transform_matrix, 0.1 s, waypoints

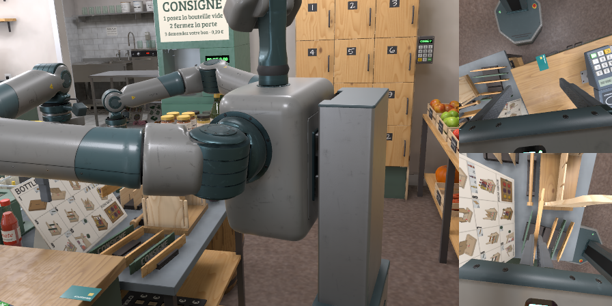R 688 -258 240, -1 1 -100, -100 -9 1, 8. L 544 120 360, 0 0 -100, 0 100 0, 128. Base. Camera -264 891 724, 42 -87 -28, -91 -42 -5
right matrix: 0.092 -0.996 -0.006 0.688 -0.996 -0.092 0.010 -0.258 -0.010 0.005 -1.000 0.240; gripper: 0.008
left matrix: -1.000 0.000 -0.002 0.544 0.000 1.000 0.001 0.120 0.002 0.001 -1.000 0.360; gripper: 0.128
base: 0.000 0.000 0.000

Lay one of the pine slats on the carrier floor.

right matrix: 0.070 -0.997 0.006 0.726 -0.998 -0.070 0.003 -0.341 -0.003 -0.006 -1.000 0.230; gripper: 0.000
base: 0.001 0.000 -0.001
